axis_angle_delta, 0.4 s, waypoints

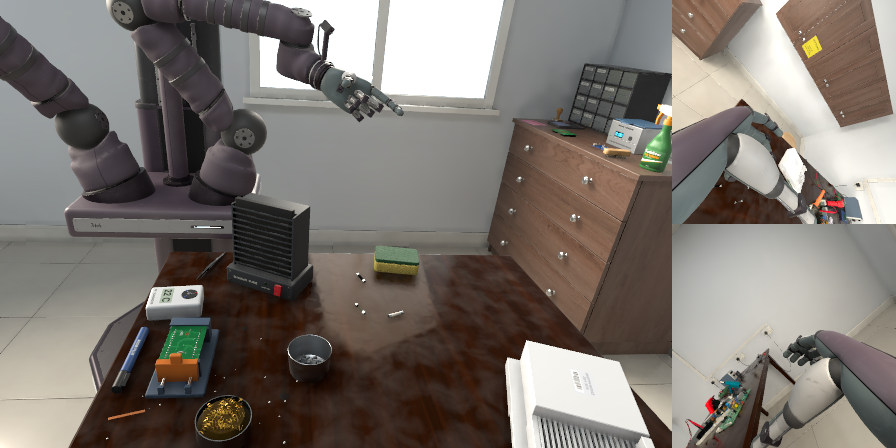R 634 -290 178, 56 82 -13, 83 -56 10, 114, tips 15 -24 137, 21 109 141, 4 109 141, -13 110 136, -28 111 118. L 335 467 358, 97 21 -7, 22 -89 40, 79, tips 15 23 138, 15 -106 141, 7 -35 80, -9 -32 71, -22 -31 63. Camera 1174 310 486, -90 11 -42, 9 99 6

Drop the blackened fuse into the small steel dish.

right position: 0.0 0.0 0.0; rotation: -0.58 -0.77 0.25 0.1
left position: 0.3 0.1 -0.6; rotation: 0.66 0.72 -0.19 12.9; gripper: 5.4; thumb: 0.0 -1.5 0.2; index: 0.0 2.1 0.0; middle: 0.0 0.0 0.0; ring: 0.0 0.0 -0.1; little: 0.0 0.0 -0.1
